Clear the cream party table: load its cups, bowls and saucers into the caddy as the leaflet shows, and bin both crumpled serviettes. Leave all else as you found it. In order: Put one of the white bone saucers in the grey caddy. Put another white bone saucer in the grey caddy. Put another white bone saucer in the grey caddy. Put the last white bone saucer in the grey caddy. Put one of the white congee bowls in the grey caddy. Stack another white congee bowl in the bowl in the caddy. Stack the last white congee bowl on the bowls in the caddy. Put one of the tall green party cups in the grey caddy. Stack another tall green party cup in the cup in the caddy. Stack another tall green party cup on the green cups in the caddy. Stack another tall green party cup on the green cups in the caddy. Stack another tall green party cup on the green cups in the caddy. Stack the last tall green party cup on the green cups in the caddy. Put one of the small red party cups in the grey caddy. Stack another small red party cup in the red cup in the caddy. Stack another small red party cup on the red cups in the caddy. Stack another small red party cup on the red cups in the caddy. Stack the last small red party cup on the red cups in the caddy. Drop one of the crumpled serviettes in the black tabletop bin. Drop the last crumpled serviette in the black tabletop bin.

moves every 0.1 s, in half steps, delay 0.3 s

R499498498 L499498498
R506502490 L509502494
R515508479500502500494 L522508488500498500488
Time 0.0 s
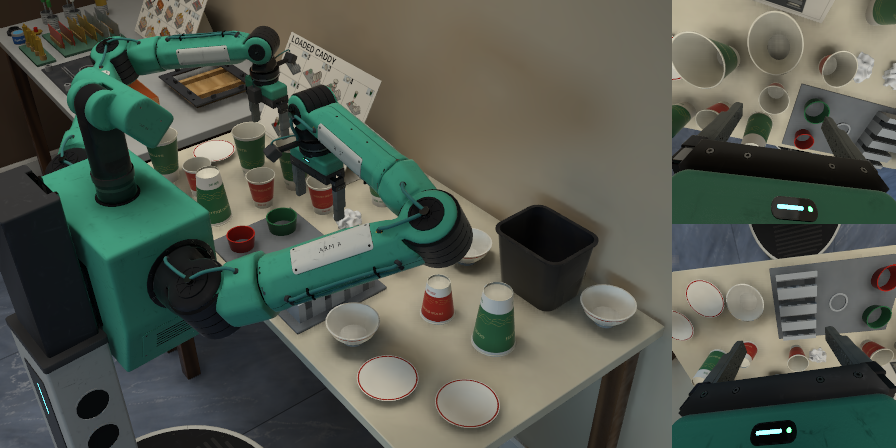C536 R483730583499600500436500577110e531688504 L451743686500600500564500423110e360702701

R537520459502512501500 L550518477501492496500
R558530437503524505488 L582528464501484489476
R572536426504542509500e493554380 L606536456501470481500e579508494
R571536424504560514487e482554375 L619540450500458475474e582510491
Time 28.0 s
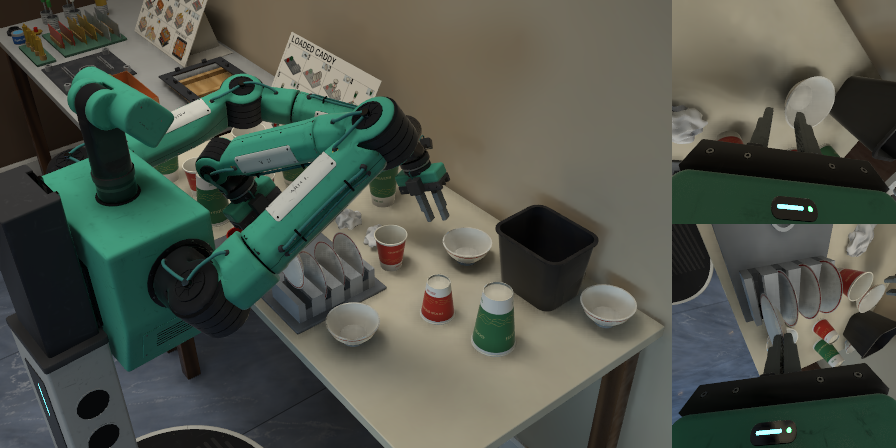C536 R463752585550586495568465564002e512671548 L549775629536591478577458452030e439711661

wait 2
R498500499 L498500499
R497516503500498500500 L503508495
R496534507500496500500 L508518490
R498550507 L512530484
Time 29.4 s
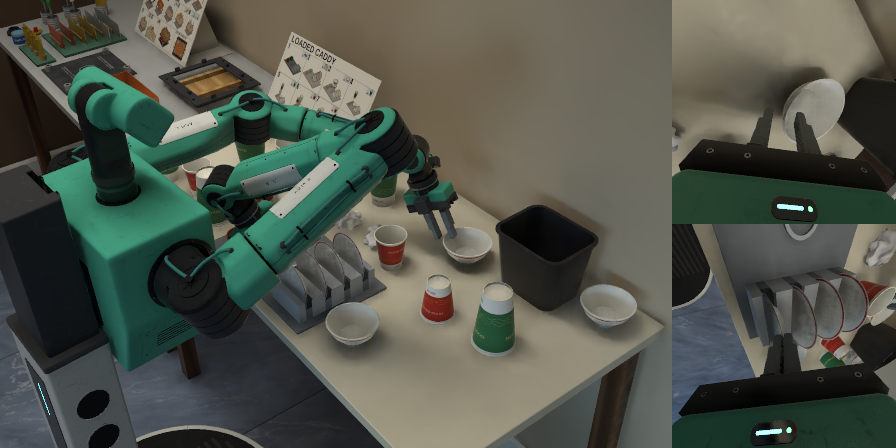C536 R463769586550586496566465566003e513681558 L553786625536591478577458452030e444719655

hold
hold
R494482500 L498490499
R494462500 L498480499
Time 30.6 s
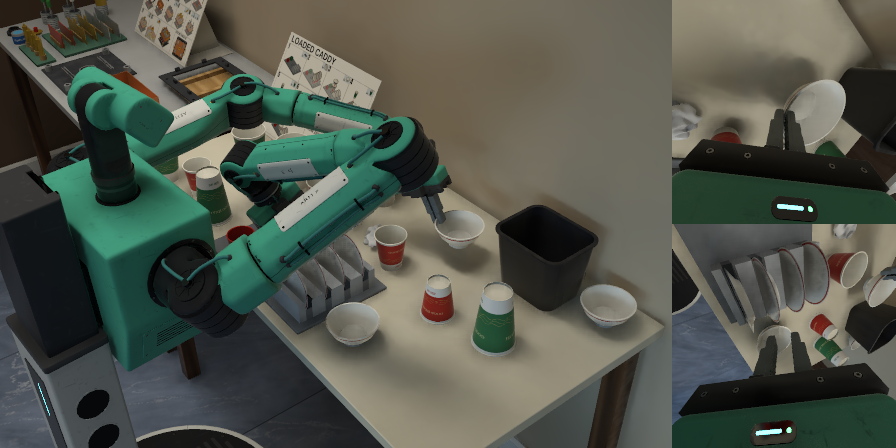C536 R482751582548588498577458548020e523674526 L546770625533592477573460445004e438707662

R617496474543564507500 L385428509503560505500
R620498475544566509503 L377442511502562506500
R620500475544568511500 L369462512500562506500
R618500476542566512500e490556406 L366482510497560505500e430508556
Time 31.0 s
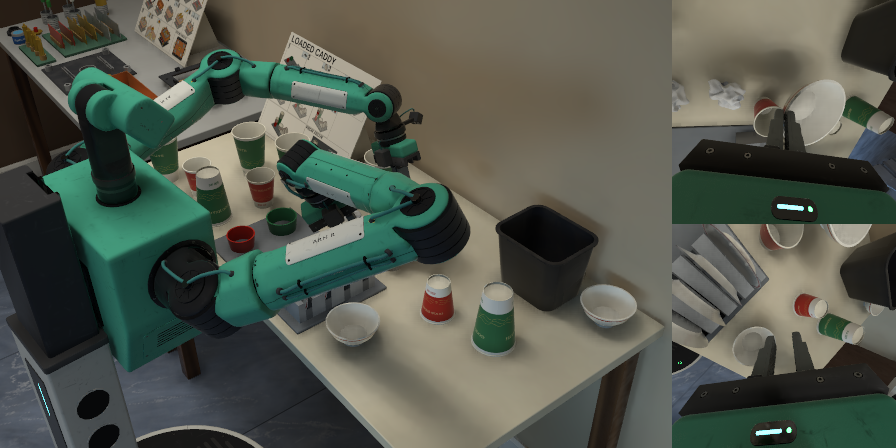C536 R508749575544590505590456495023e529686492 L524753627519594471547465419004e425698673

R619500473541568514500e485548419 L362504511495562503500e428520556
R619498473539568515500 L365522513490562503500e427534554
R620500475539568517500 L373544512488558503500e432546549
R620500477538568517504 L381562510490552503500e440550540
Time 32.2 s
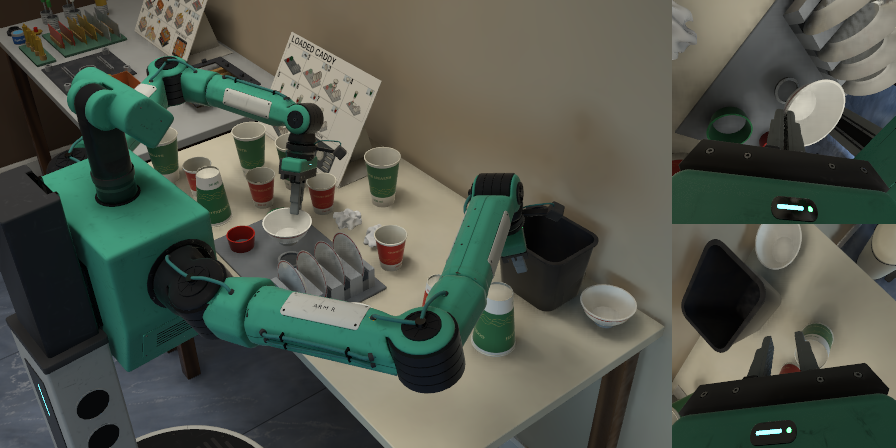C536 R587752557530592527486532406030e525710460 L466771633486591460469458415003e391714698

R596572481516536514500
R579576486510522508500
R547564492505510503500
R518542499500504500500
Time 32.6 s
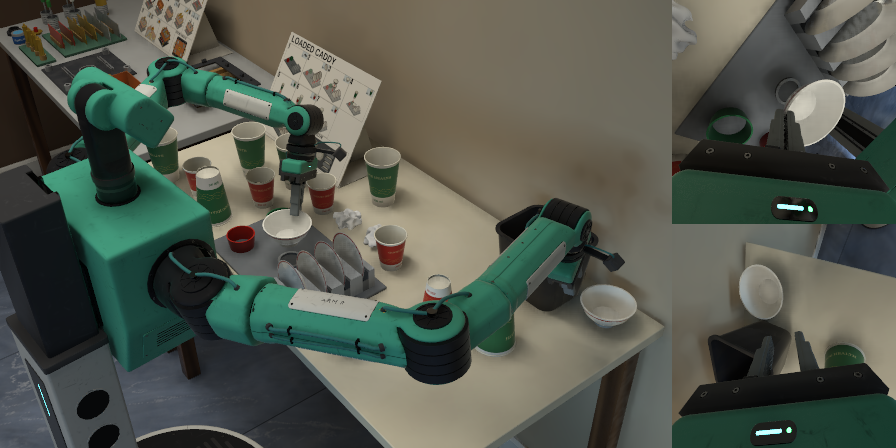C536 R611765552525591533448541425030e529713468 L466771633486591460469458415003e391714698

R501520504
hold
hold
hold
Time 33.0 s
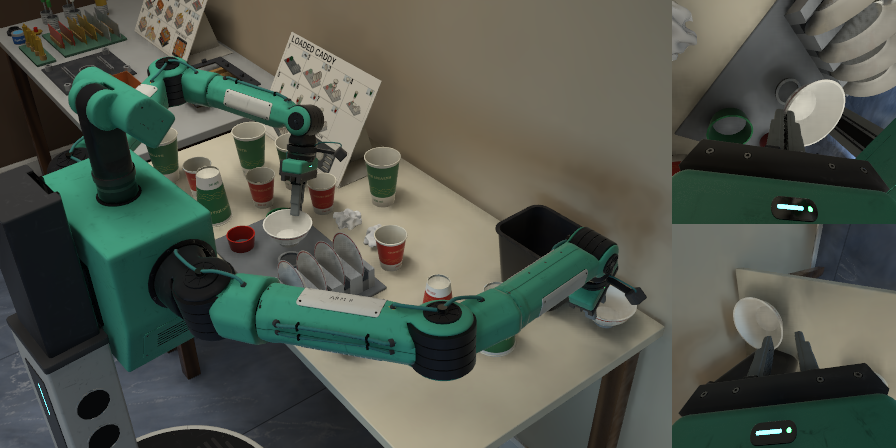C536 R618775550525591533444542429030e531717472 L466771633486591460469458415003e391714698

R498498501
hold
L498502499502502499500
R499500502 L497510495507502496500
R502506506 L496522493515500494500
R502512508 L498534492522500490500e516482492
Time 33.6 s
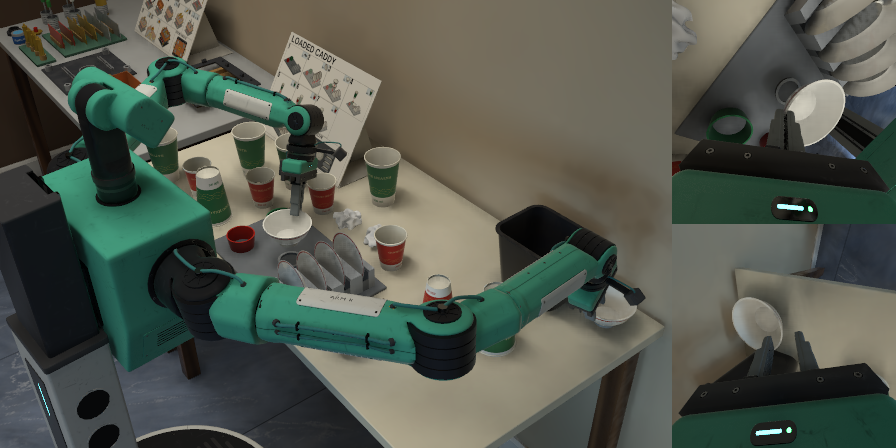C536 R618775551526591533444542428030e531717472 L466771633486591460469458415003e391714698

R504516509 L498534494520500491500e518490491
R507518511 L497528497511500495500e510506497
R507518511 L498520501e508510498
R505518511 L498512501
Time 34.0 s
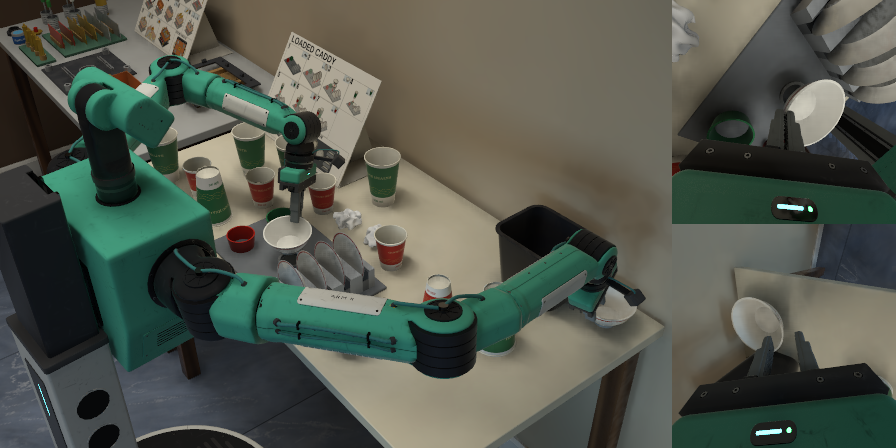C536 R619778552526591533444542428030e532718475 L466777632491596473467471410003e393712696

R504516509 L495506497
R504512507502500499500 L494500493
R502512506 L496500491
R501510504 L496500493498500501500
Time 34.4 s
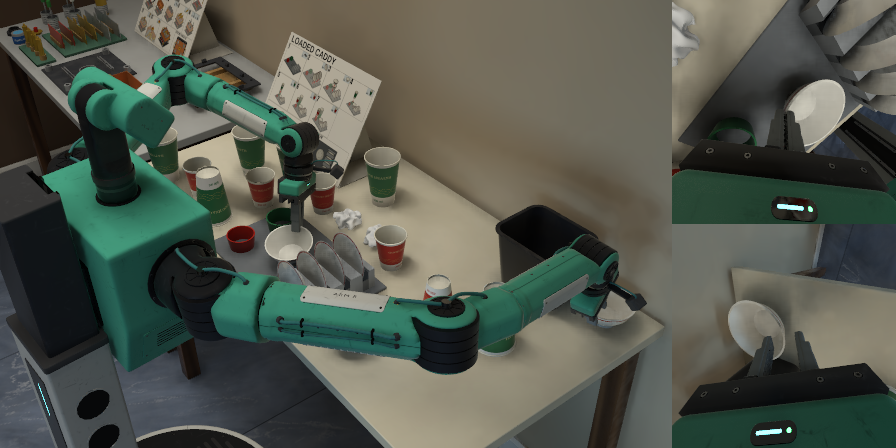C536 R621783554525591533444542428030e534720478 L466781631492596475466474410003e394713696

R501506504 L497502497492500502500
R499504504 L497508503485500504500
R499504502 L497512505481500505500
R498502501 L500514506479500507500
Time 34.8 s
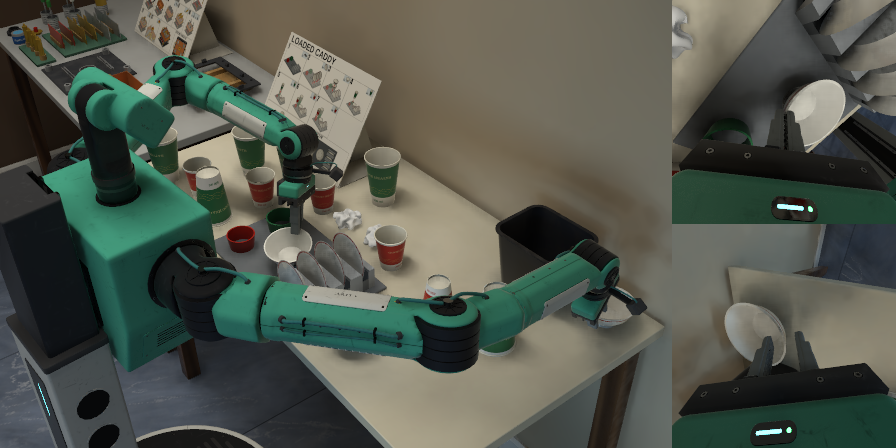C536 R622786555525591533444542429030e534721480 L466782630492596474467473410003e394714696

R498500501500500500470 L499512504485500506516
hold
hold
L498498501500500500500
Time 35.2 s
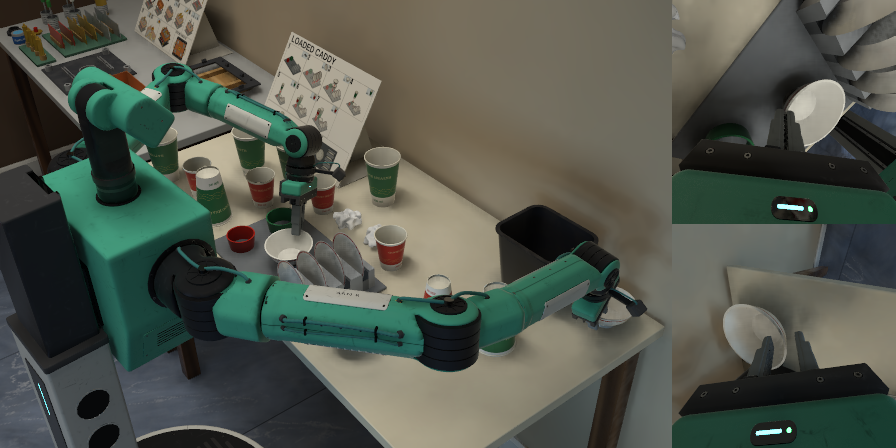C536 R622787556526591533444542429026e534721481 L466784631487591461468459414003e392720698

hold
hold
hold
hold
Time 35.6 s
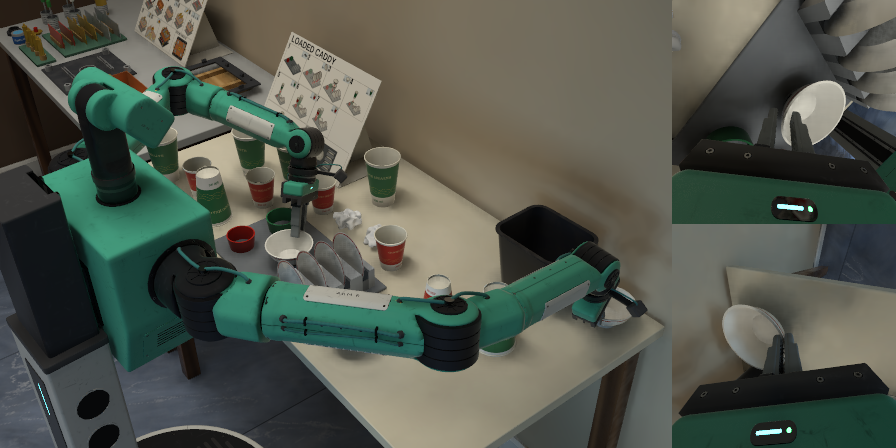C536 R622787556525591533444542429003e534722481 L466784631487591460469458415019e392721698

hold
R496494501
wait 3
R495488495 L499484504
R496478491 L501466512499502498500
R498466484 L502434514501504496500e496466499
R498454478e495482487 L502406508502508491503e495454497
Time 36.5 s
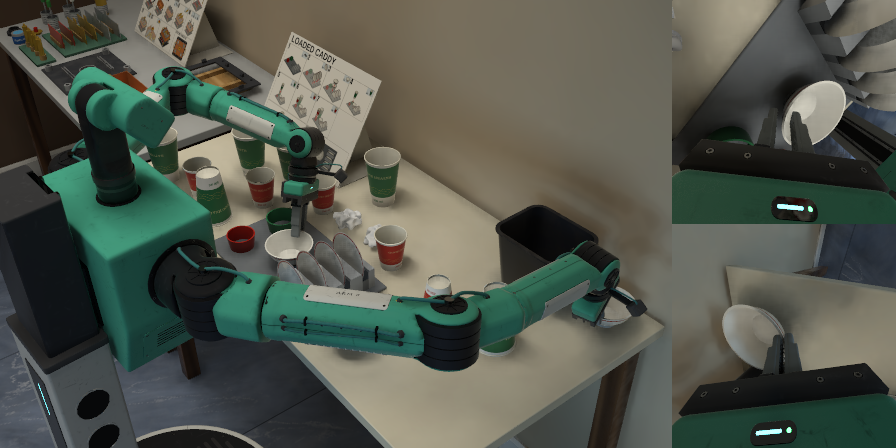C536 R622786556525591533444542428003e534721480 L466783632487591460469458415019e392720698

R496436470 L506388482503520481500e502448493
R496418470499498498500 L509390454505532470505
R496394478498494499500 L512414420509544463500
R494372493496488499500 L518444394514550459500
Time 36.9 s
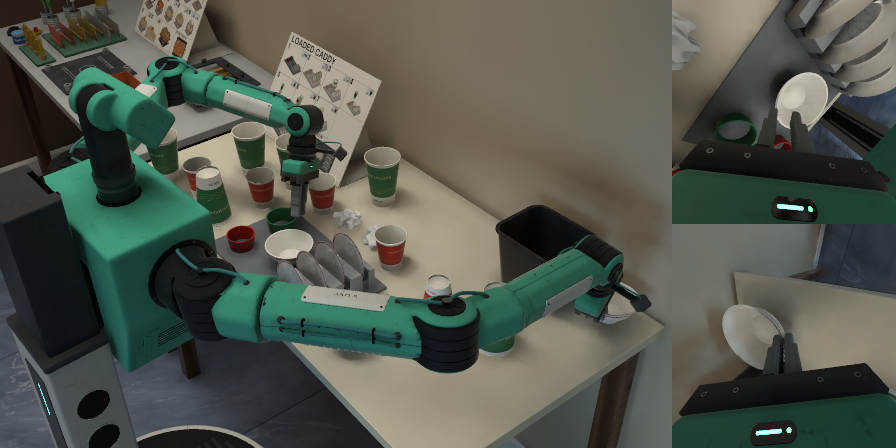C536 R622777551525591533444542429003e533717476 L468765632491592462459462417022e390711697

R479366507491478498500 L520474379518552458500e572464460
R458376519487470497500 L521492373518552458505e581466452
R427402536485462498500 L518498371520552460500
R400432551484454500500 L519498373525552462500
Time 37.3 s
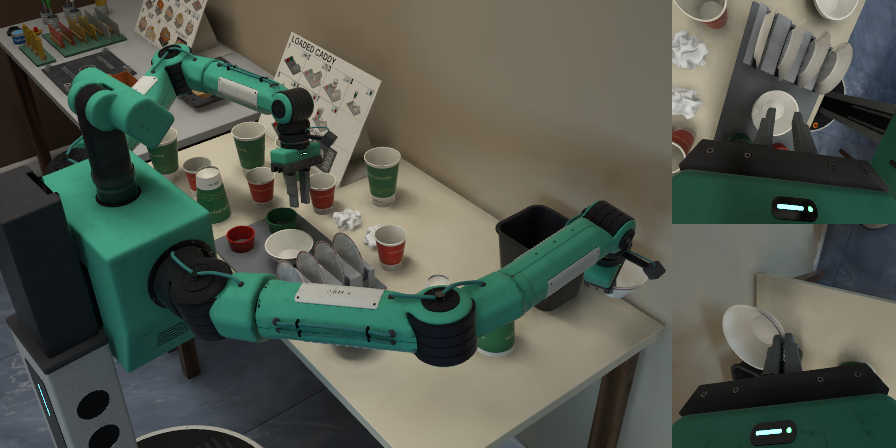C536 R621753549523592532452539422003e532709476 L472752611507596472424487436024e401702691

R379462560484446500500 L520500371530554463500
R374486564484444502500e498482509 L519506373530552465500e593456397
R370496565485444504500 L517530384529548470500e586466393
R368496565486444504500 L514554401528542474500
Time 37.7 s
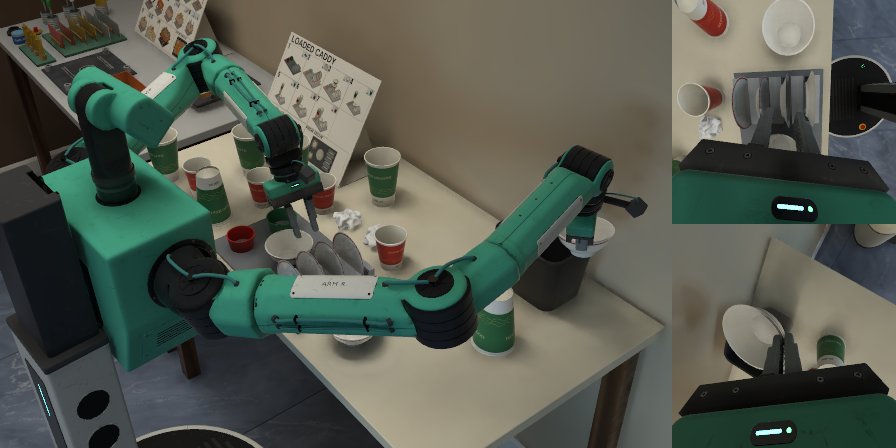C536 R601737558514595527481529406003e531703476 L476753583526595484406520472029e421695675

R370498565489444505500 L508576436522530482500
R367500568491442506500 L504590466515520488500
R367500568492442508500 L501574489509510494500
R370498565494442508500e509486549 L498546499
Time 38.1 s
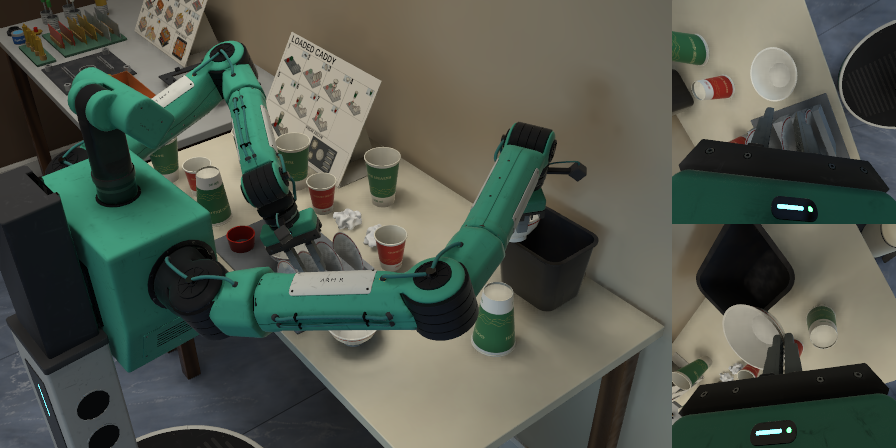C536 R574737572502598520520519404003e531700479 L479763562539592493409540508029e438691654

R368498565496442509500e508484556 L496520501
R368496563497442511500 L496504501
R368498565499442511500
R368498565501442512500
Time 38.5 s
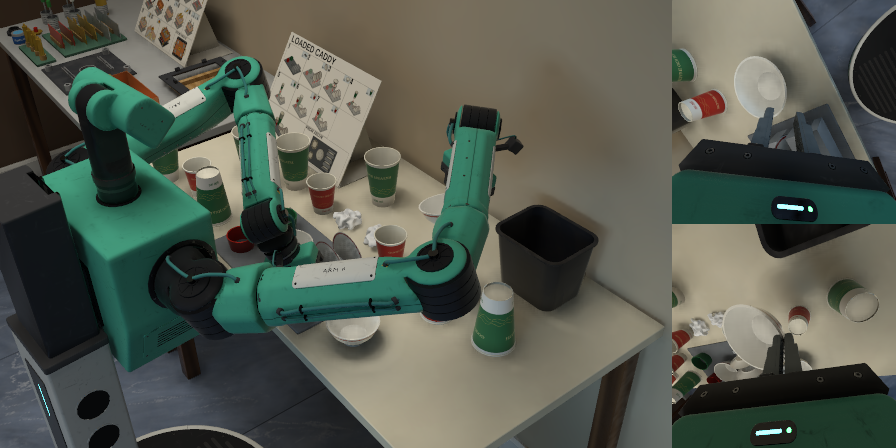C536 R547737586490599513558517420003e532697488 L480775560542591494410542513029e442696650

R368498565502442514500e505498583
R368498565504444515500e501496591
R366498566506444515500e498502596
R370500563506446517500e495508599
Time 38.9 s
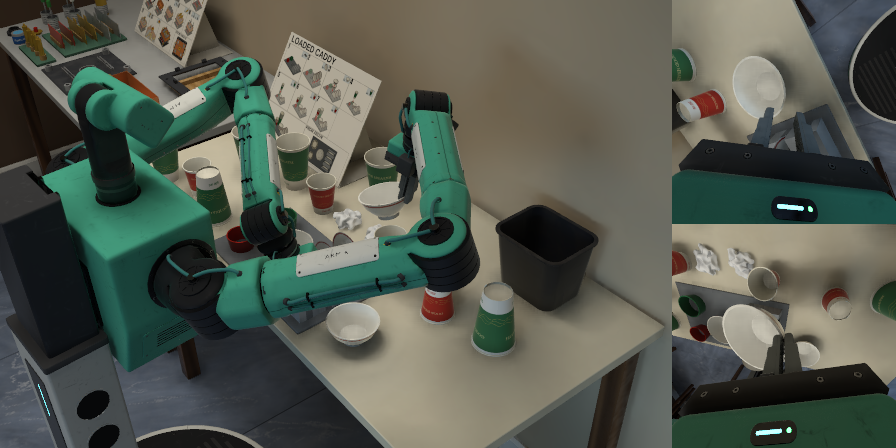C536 R520737600477597505584522451003e534696504 L480775560542591494410542513029e442696650

R372508562506448517500
R377522561508452516500
R396554552508460514500
R419584540507470513500
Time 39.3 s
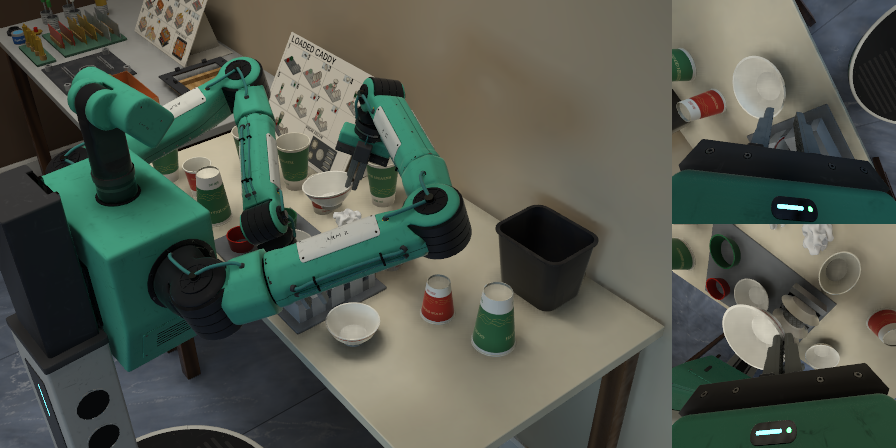C536 R492738613466594497594534489003e533696524 L480775560542591494410542513029e442696650

R450604523506480509500
R478604510503488505500e503558520
R490584503
R496550501 L498498499
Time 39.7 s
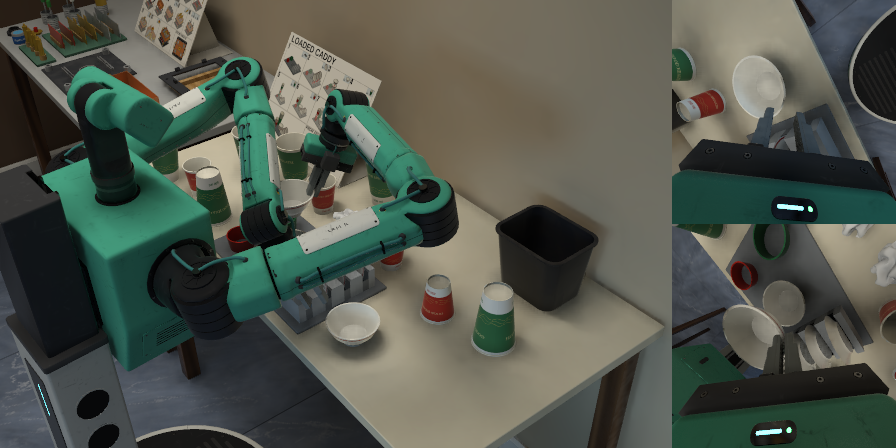C536 R475754622460591493590541513003e532707539 L480775560542591494410542513029e442696650

R498522499
hold
hold
R498498501501500502500
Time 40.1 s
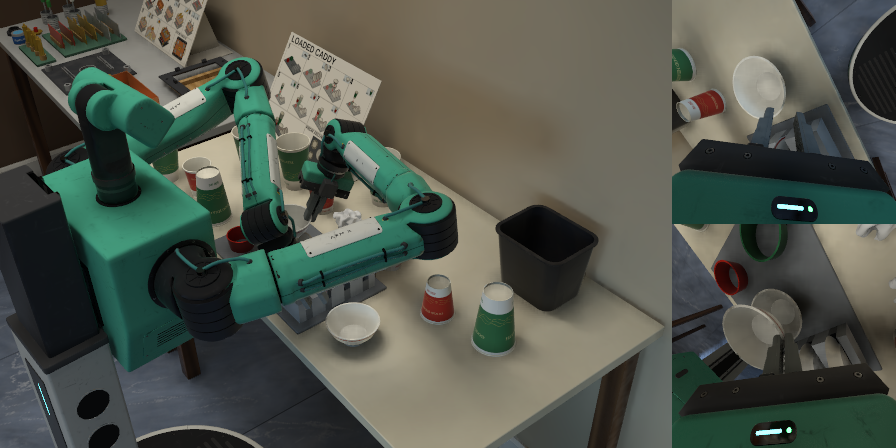C536 R474767623459591493589542516003e532713540 L480775560542591494410542513029e442696650

hold
hold
hold
hold
hold
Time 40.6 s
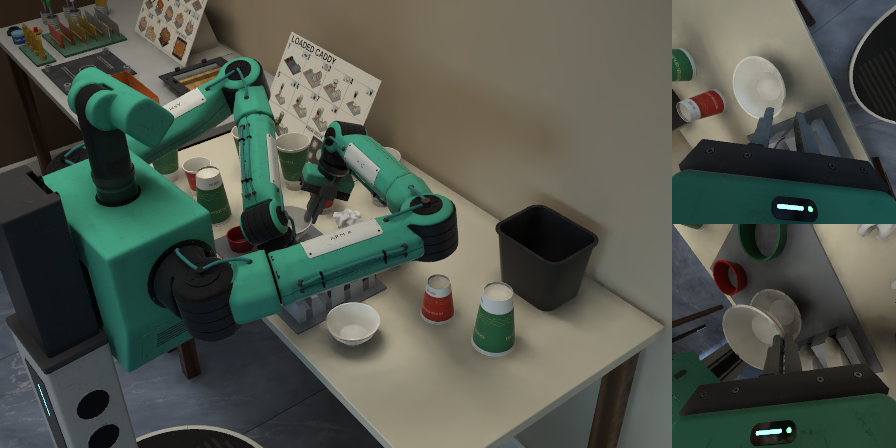C536 R474767623458591493589542516003e532714540 L480775560542591494410542513029e442696650

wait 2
R495512505498500499500 L503508497
R492526510 L508520492
R492538508498500499500 L514532490
R495544503 L516538490
R496540501 L514534490
R496530501 L511526495
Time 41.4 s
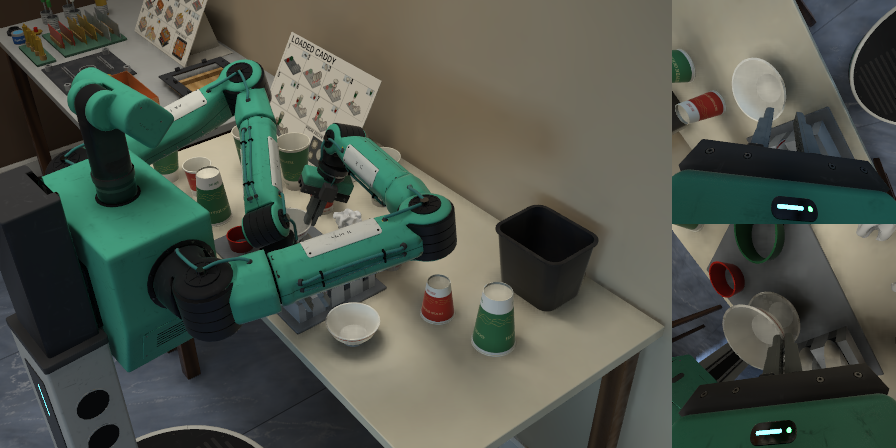C536 R474771624459591492590542515003e532716542 L481778559542591494410542513029e444699648

R496520501 L508518498
R498512501500500500515 L504512499499500498472
R498504499 L500506500
hold
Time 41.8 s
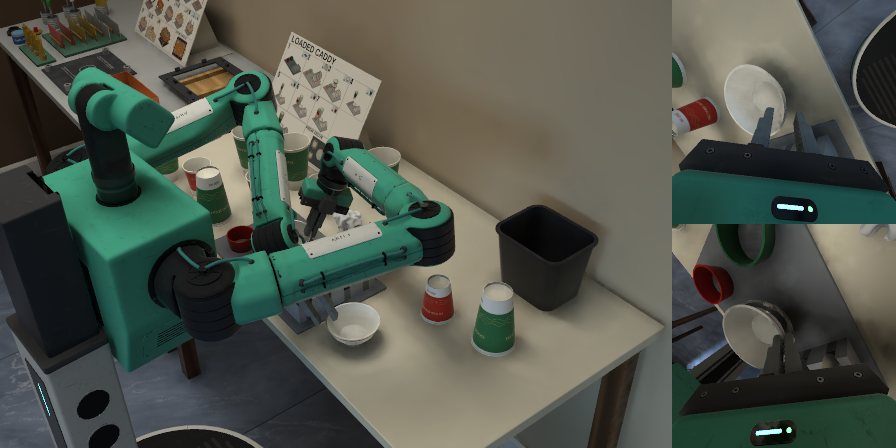C536 R473780624459591492590542515003e532720543 L485785557542591494410542513029e446703646

hold
hold
hold
L496488499e497488503
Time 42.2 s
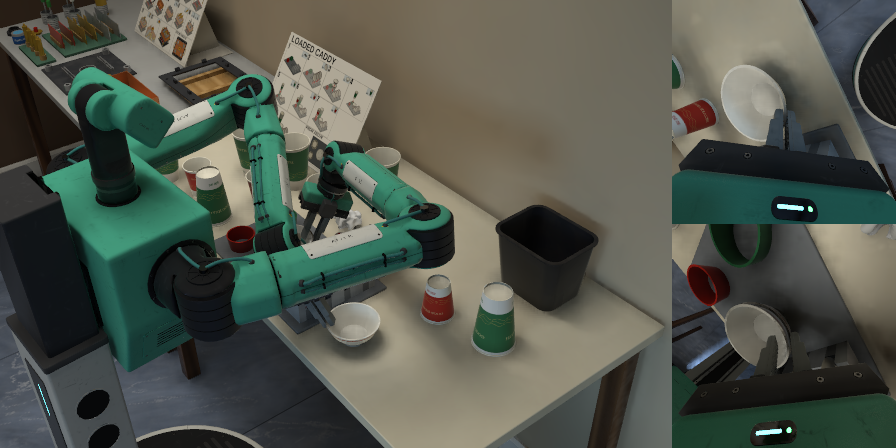C536 R473781624459591492590542515018e532721543 L485787557542591494410542513004e446704646

R498500501 L496478499
L498464499
L498450501500498500500
L499430502498494501500
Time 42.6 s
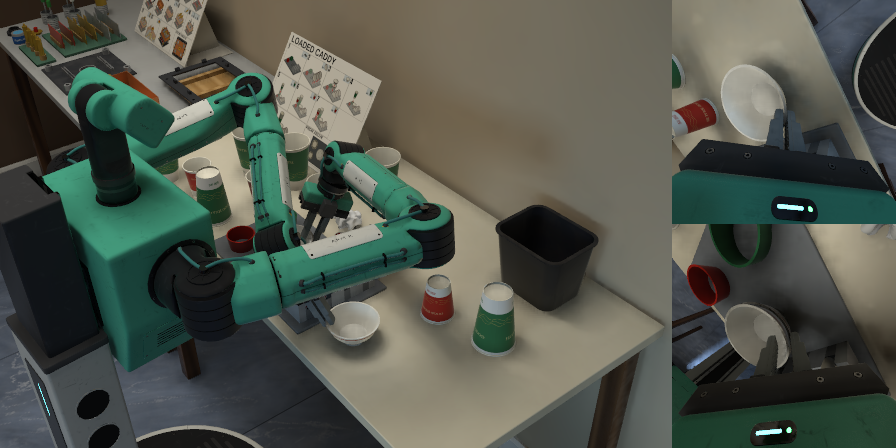C536 R473781624459591492590542515018e532721543 L485785557542591494410542513004e446702646

R498494501 L497412503499484502500
R502482501 L496390507500466506500e482438494
R508470506501500498500 L489376515498450509500e475428492
R506460521503498497500 L476380541498440507500e463430510
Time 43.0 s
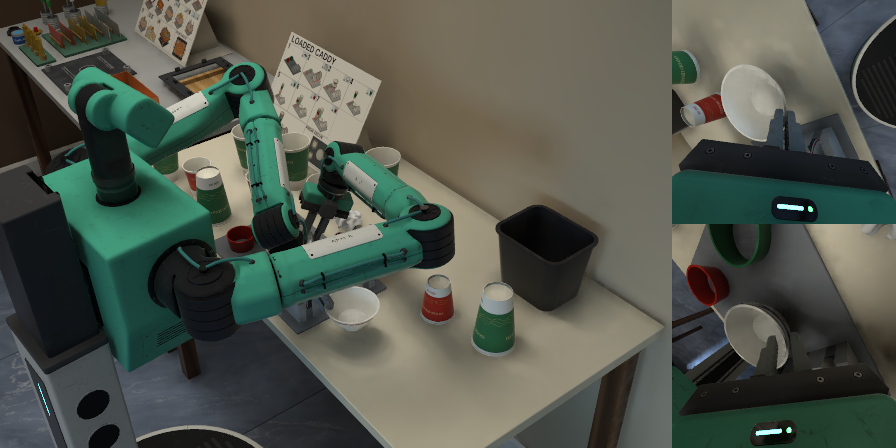C536 R473781624459591492590542515018e532721543 L485771558541591496409541507004e443695647

R495458545506496498503 L460396570500436506500e452438529
R476458583516490498500 L446430601499434504500e439448551
R463458611530484494507 L432462621501432502500e430462566
R456458625539478490500 L427486631504432501500e427472571
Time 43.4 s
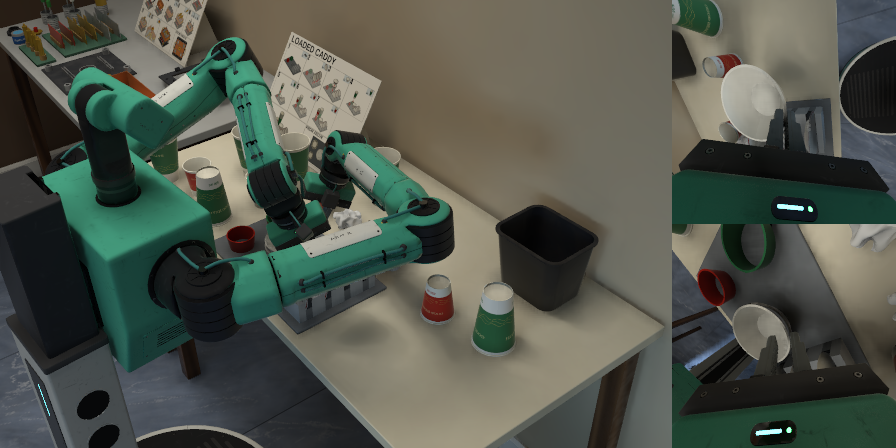C536 R475773629460591493590540517018e530717546 L481746566533594511412535469004e436679648

R455458628544476486504 L430502628508432498500e428480566
R456456631547474484500 L434526620509434496500e437492560
R456454631547474482500 L441552606509440494500e453506549
R456452631544474480500 L456578578507452496500e484522533
